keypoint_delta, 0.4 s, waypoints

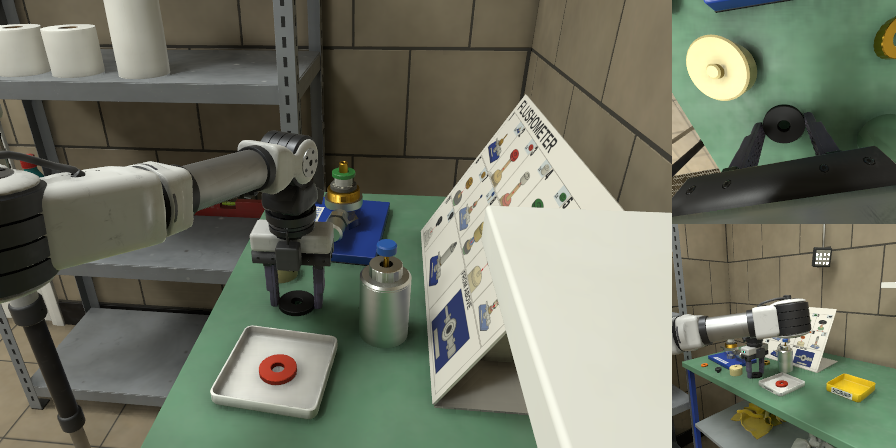R -64 463 631, 1 100 1, 99 -1 -11, 55. Base. Camera 477, -1 47 88, 100 1 0

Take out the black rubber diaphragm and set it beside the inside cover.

R500500500483500502517500498 B500500500
